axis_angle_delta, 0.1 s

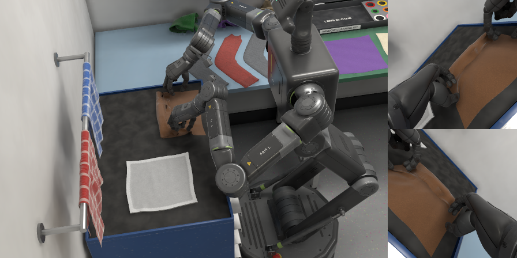R 419 -183 986, 9 2 -100, 96 25 10, 25, tips 15 27 124, 24 67 125, 6 66 125, -10 40 66, -21 39 60. L 421 19 984, 9 -2 -100, -96 26 -9, 24, tips 15 -27 125, 23 -66 125, 6 -67 125, -10 -40 66, -21 -39 59. Base. Camera 474 1300 2286, -5 -70 -72, -99 13 -6

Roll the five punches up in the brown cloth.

right position: -1.0 0.0 0.2; rotation: -0.24 0.97 0.00 1.6; gripper: 2.4; thumb: 0.0 0.0 0.0; index: 0.0 0.0 0.0; middle: 0.0 0.0 0.0; ring: 0.0 0.0 0.0; little: 0.0 0.0 0.0
left position: -1.1 0.0 0.2; rotation: 0.30 0.95 0.01 2.0; gripper: 2.4; thumb: 0.0 0.0 0.0; index: 0.0 0.0 0.0; middle: 0.0 0.0 0.0; ring: 0.0 0.0 0.0; little: 0.0 0.0 0.0
base: 0.0 0.0 0.0
